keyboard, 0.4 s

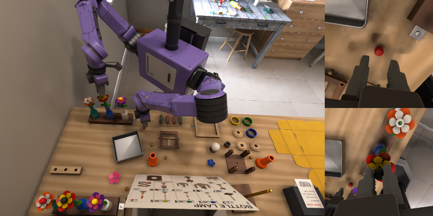R -258 576 491, -13 99 -9, -57 0 82, 16. L -58 771 446, 0 100 0, -29 0 96, 31. Base. Camera 833, 4 81 58, 100 -5 0

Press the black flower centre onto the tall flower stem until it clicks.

R> f11 x15
